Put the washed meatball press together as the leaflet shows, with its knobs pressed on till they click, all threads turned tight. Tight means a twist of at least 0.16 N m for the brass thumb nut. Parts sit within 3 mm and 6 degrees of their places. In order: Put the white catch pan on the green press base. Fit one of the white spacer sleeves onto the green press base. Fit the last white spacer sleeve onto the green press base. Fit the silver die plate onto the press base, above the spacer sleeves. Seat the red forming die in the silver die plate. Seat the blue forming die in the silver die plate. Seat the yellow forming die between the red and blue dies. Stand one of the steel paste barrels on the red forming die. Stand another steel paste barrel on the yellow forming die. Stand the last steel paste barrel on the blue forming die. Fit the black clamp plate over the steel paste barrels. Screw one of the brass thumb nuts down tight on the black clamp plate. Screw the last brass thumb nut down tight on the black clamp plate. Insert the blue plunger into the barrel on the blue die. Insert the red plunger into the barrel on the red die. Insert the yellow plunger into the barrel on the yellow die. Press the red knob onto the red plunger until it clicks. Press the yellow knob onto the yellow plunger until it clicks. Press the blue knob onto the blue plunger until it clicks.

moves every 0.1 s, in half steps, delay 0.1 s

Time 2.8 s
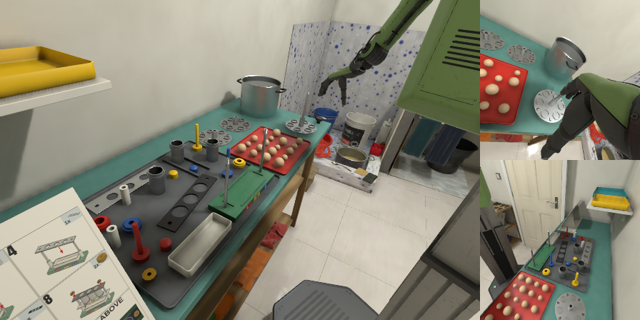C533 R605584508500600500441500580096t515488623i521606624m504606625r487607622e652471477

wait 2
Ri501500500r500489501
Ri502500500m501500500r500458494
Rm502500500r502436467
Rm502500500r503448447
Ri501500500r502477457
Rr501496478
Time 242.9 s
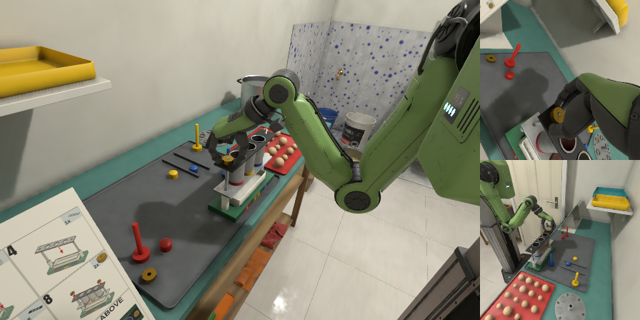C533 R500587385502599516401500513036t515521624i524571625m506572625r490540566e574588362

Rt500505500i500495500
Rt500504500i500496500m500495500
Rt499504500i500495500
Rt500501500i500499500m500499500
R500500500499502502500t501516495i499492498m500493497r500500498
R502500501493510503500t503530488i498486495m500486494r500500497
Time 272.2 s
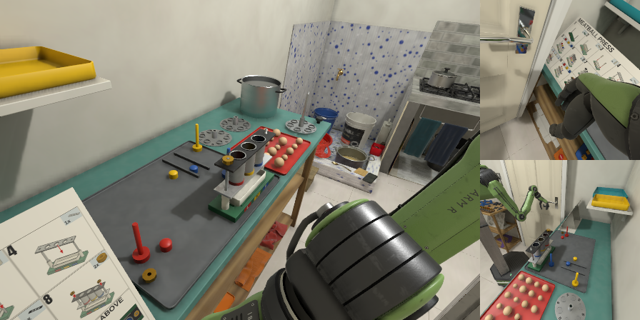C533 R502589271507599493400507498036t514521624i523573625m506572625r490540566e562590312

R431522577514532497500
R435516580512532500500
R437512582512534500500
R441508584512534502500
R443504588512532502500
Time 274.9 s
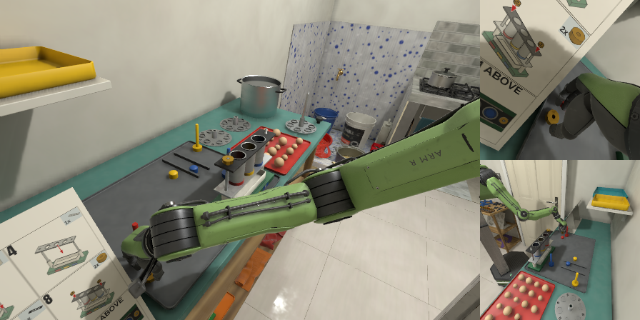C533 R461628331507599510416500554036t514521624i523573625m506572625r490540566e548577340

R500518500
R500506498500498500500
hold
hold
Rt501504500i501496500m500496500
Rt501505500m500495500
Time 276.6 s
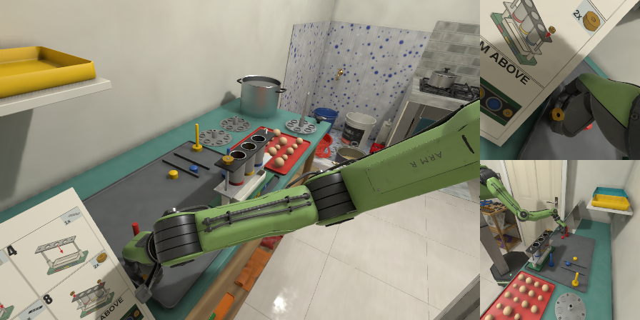C533 R461631331506599511414500551022t515527624i524565625m506565625r490540563e549578340

Rr500500497
hold
R500496500m500494498r500501497
R500482500500506500500
R504462500500512500500
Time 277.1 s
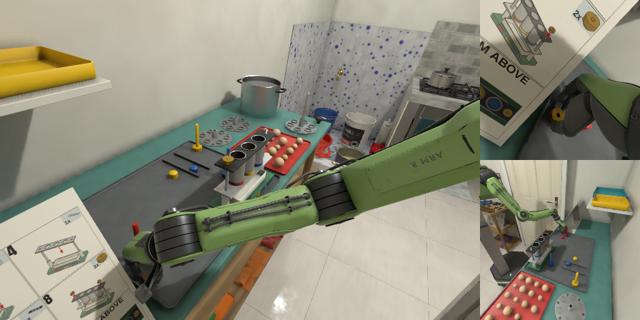C533 R461630331506599511414500551022t515527624i524565626m506565625r490541559e549578340

R516444497500520500500r500501498
R532432493500526500500t501513497i499494498
R549424484500528500500t501514497i499493498m500493498r500501499
R555418474500524498500t501516495i499492497m500492497r500501499
R534420457498508496500t502517495
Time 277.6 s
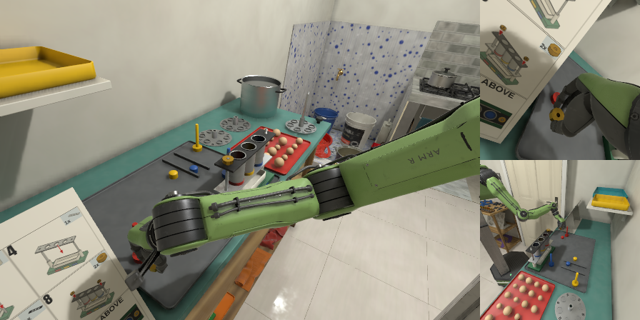C533 R467616330508599509425500566022t515528624i524565625m506565625r490542556e549576342

R506422442496490494500
R481428433496474494500
R469434431496466496500
R466436435498462500500
R466436439500462500500
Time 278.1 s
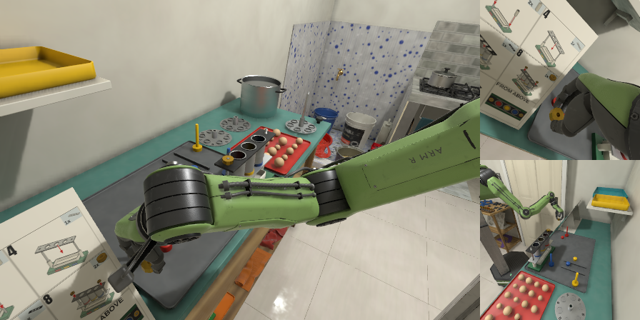C533 R468597316510599508418504557022t515528624i524564625m506565625r490543555e543574335

R470436443500464502500
R472438447500466502500
R476442455502470504500
R481450461502474504500
R487460468502480504500
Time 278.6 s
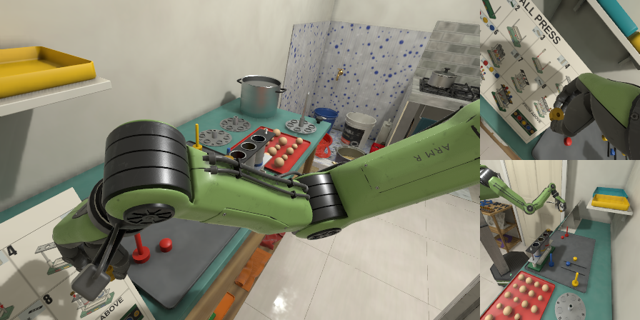C533 R460581302506599511404502529022t515528624i524564625m506565625r490543555e535569324

R489468476500484504500
R493480486
hold
R500500500500500500500
hold
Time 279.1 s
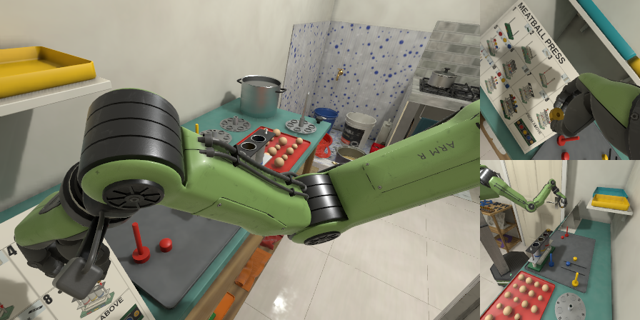C533 R458574297502599512402500518022t515528624i524564625m506565625r490543555e533566320

hold
B500500495
B500500485
B500500473
R502498504 B500500462
B500500453
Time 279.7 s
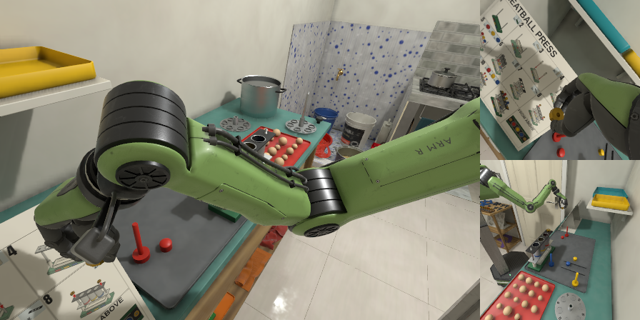C533 R458574306503599512403500523022t515528624i524564625m506565625r490543555e534567324

B500500443
R500500500 B500500436
B500500429
R500498502 B500500424
R502498501500500500500 B500500420
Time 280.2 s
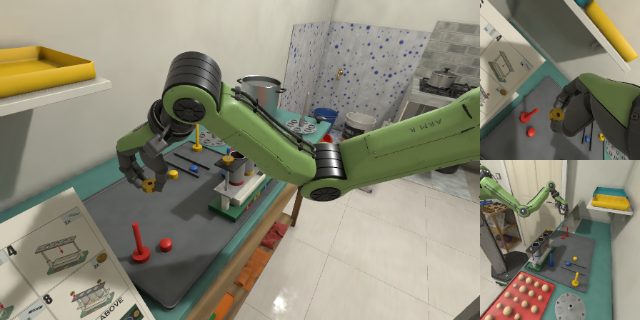C533 R467574346505599511410500544022t515528624i524564625m506565625r490543555e544567345

B500500417
B500500416
B500500417
B500500419
B500500422
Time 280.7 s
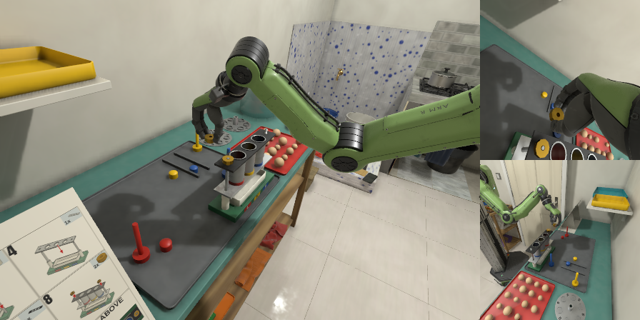C533 R491574393508599509427500569022t515528624i524564625m506565625r490543555e565567370

B500500427
B500500434
B500500442
B500500450
R499500499 B500500460
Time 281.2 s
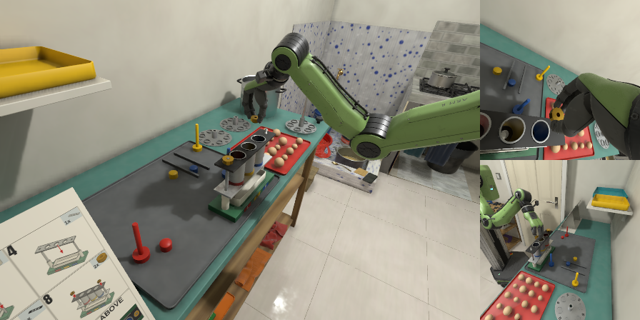C533 R521574426510599507446500584022t515528624i524564625m506565625r490543555e588567386

B500500470
B500500482
R498498499 B500500492
R497498498
hold
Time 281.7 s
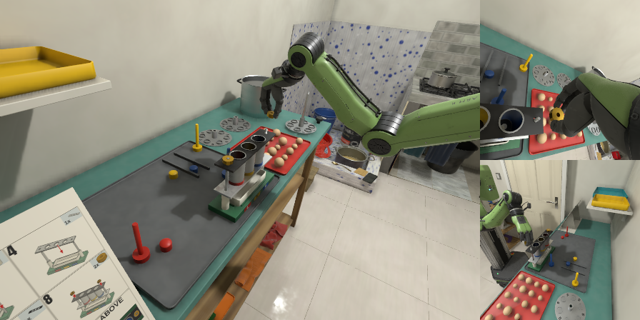C533 R532574434511599506452500588022t515528624i524564625m506565625r490543555e597566390

R501500498
hold
hold
hold
R494510495500498500500
R487522490497496500500
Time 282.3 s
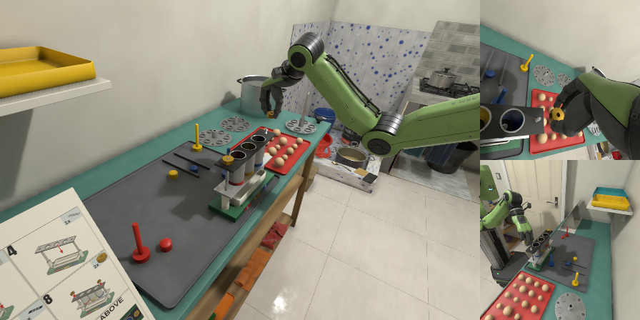C533 R532574434511599506452500588022t515528624i524564625m506565625r490543555e597567390

R486526489
R489522492497496500500
R495512494
R498504496
hold
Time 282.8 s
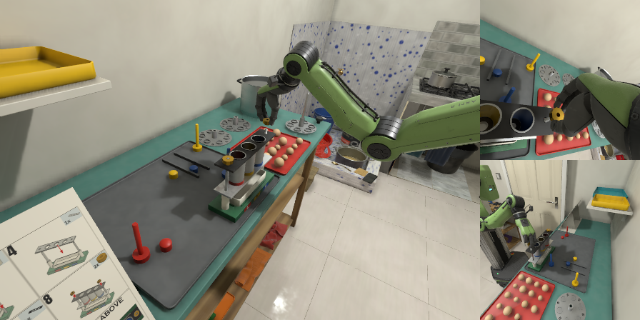C533 R529580432511599505450501586022t515528624i524564625m506565625r490543555e597568388

hold
R500502500
R500506500500498500500
R500510500
R500512500500498500500
R501512498500498500500
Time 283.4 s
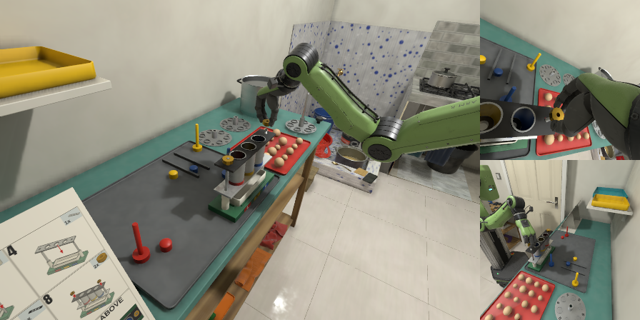C533 R529581432511599505449501586022t515528624i524564625m506565625r490543555e597569388

R501512498
R500512500500498500500
R500512500
R500512500
R500510500
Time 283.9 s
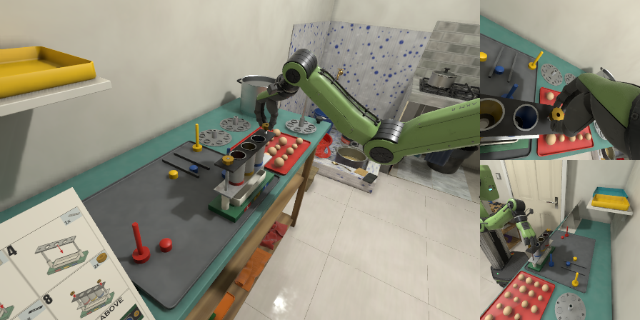C533 R529584432511599505448501585022t515528624i524564625m506565625r490543555e598570387

R500510500
R501510498
hold
R500504500
hold
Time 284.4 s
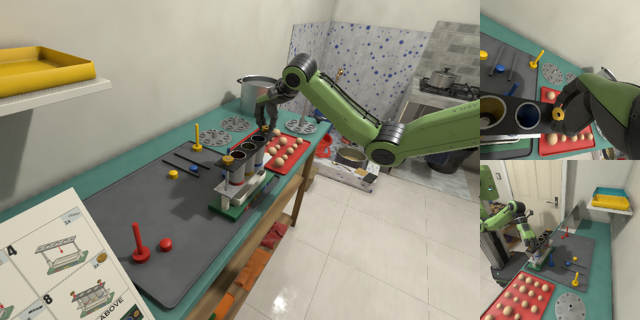C533 R529586432511599506448501585022t515528624i524564625m506565625r490543555e599571387

hold
R500502500t502511497i499495499m500495498
R498500499t500503500i500499500m500499500
Rt500499500i500501500m500501500
R500500500499502502500t500498500i500502500m500502500
R500502500498510506500t500497500i500504500m500503500
R502504501496520512500t500495500i500505500m500506500r500500501
R502504501494524515500i500505500m500506500r500499505
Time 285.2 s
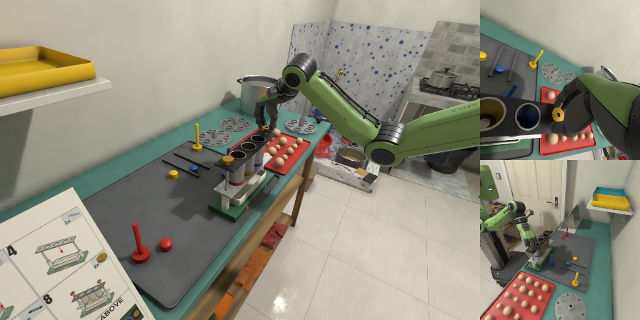C533 R529586432509599504450501587027t515525624i524567625m506567625r490543555e599571387

R504502505495526514500i499503500m500504500r500499506
R508500516496522509500t500499500m500501500r500499505
R510500527499516504500r500499505
R490500517500500500500r500499504
R468500503500486500500r500499504
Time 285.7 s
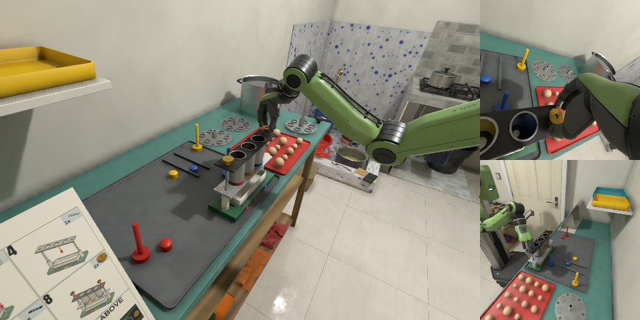C533 R530587435500600500468500595038t515519625i524572625m506573625r490542562e600571388

R451500496500480500500t500506499
R452500491502480501500t504509499
R481500468502486501500t503511499
R518502449
R545500464500508500500t500500501
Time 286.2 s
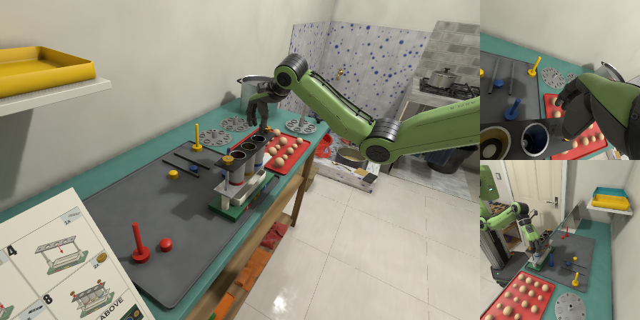C533 R521587432500600500456500590035t515522624i524572625m506572625r490541566e595570386

R554498495500520500500
R554500515498526499500t500498500
R551502518498526499500t500499500m499492498
R520500530498514499500m499493499
R483498540501500498500i499493500m500498500
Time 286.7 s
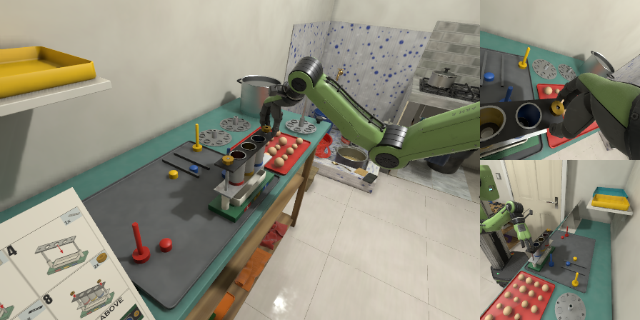C533 R533587430499600500470500595039t515522624i525578626m507573625r490541566e604573387

R454498528500488500500i500497500m500501500
R448502506500482500500i500499500
R446502495500480500500i500501500
R453502490502480501500t507509500
R483500470502486501500t505511499
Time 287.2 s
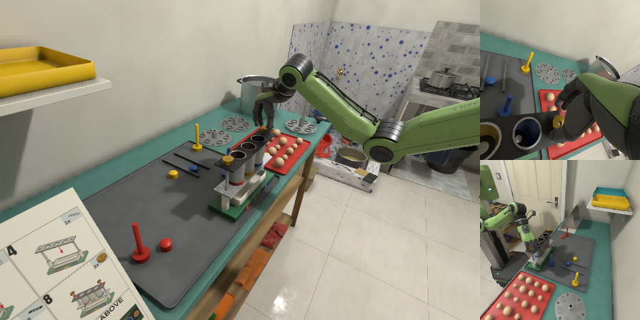C533 R525587434500600499461501592044t512513625i524571625m506572625r490541566e597570387

R518500449t502505499
R545500464500508500500t499500500
R554498495500520500500
R555500516498526499500
R552504521498526499500m499492499
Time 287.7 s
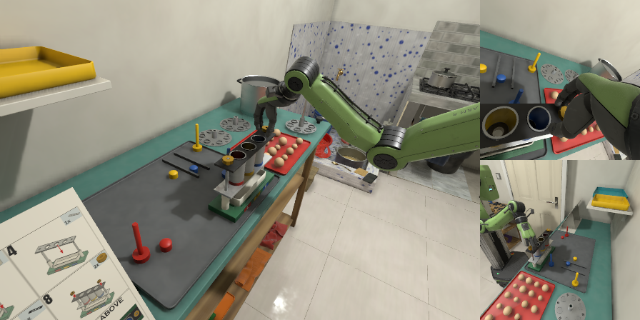C533 R528586428499600501461499592039t515522624i524572626m508579626r490541566e601573385

R520502530m499492499
R481498538500500500500i498493499m500498500
R454498528500488500500i499498500
R448502506500482500500
R449500494500480500500i500501500m500501500
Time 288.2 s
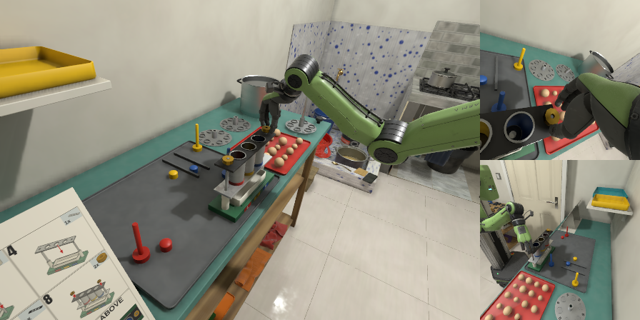C533 R530587435500600500468500595038t512518625i523571625m506571625r490541566e600571388

R454500491502480501500t507509500
R483502470502486501500t505510499
R518502449500496500500t502505499
R545500464500508500500t499500500
R554498495500520500500t499498500
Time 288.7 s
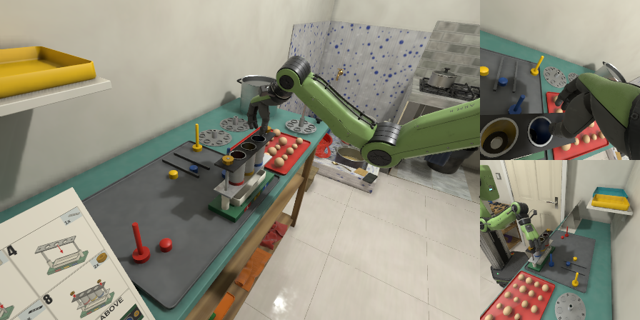C533 R523587429500600500456500590034t516523624i523572625m506572625r490541566e597572385

R555500516498526499500
R552502521498526499500m498492498
R522502531i499495499m499492498
R481498538500500500500i499493499m500498499
R454498528500488500500i500498500m500501500
